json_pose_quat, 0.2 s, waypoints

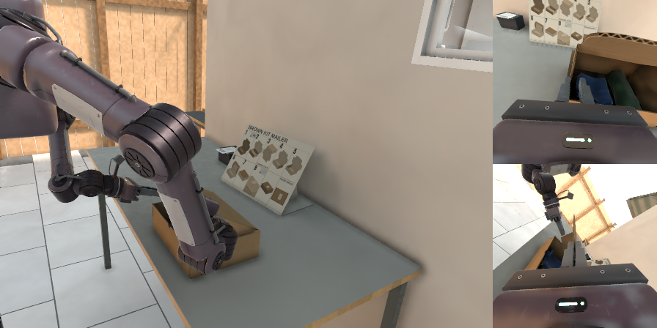R 399 -139 1034, -1 100 0, 50 0 87, 2. L 412 135 947, 94 2 -33, 5 -100 8, 17. Base. Camera 77 -923 1461, 52 78 -34, 85 -53 6
{"right": {"position": [0.399, -0.139, 1.034], "rotation": [0.186, -0.180, -0.683, -0.683], "gripper": 0.002}, "left": {"position": [0.412, 0.135, 0.947], "rotation": [0.018, 0.816, 0.046, 0.576], "gripper": 0.017}, "base": [0.000, 0.000, 0.000]}

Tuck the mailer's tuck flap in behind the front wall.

{"right": {"position": [0.400, -0.139, 1.034], "rotation": [0.185, -0.183, -0.683, -0.682], "gripper": 0.003}, "left": {"position": [0.393, 0.142, 0.956], "rotation": [0.014, 0.822, 0.019, 0.569], "gripper": 0.021}}
